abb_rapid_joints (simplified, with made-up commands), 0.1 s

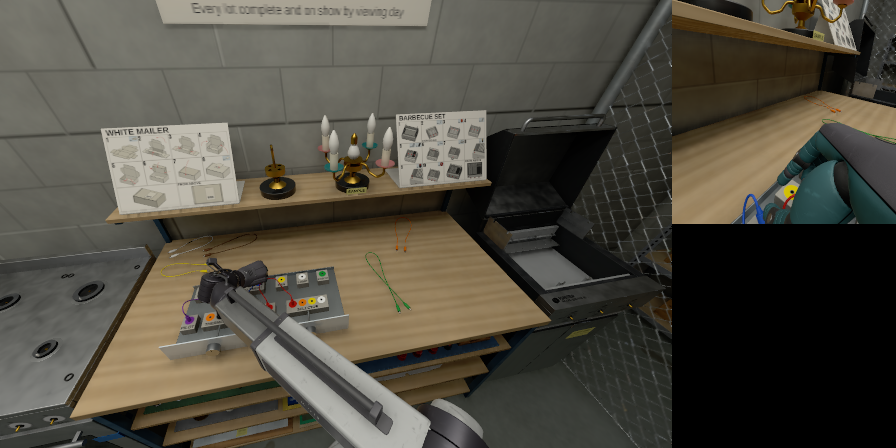R joints -39 84 144 -56 -77 131, 692 302 130, 58 5 -82, 30 -94 15, 7, tips 15 29 122, 15 66 123, 6 37 87, -8 32 78, -18 32 70. Torso joints 692. Base. Camera 38 152 825, 77 -18 -61, -23 -97 0
MoveAbsJ [-38.9,84.1,144.2,-56.3,-77.3,130.8], v10, fine, tool0;
g_MoveTo 7.5;
Set_thumb [15.2,28.9,121.8];
Set_index [15.3,66.2,122.7];
Set_middle [6.4,36.5,86.5];
Set_ring [-8.4,31.5,77.9];
Set_little [-18.0,32.3,69.9];
Set_torso [692.3];
Set_base [0.0,0.0,0.0];

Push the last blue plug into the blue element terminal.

MoveAbsJ [-38.9,84.1,144.5,-56.4,-77.3,130.9], v20, fine, tool0;
Set_thumb [15.3,28.4,121.8];
Set_index [14.8,66.9,122.3];
Set_middle [6.4,36.6,86.7];
Set_ring [-8.3,31.4,77.4];
Set_little [-17.8,32.4,71.3];
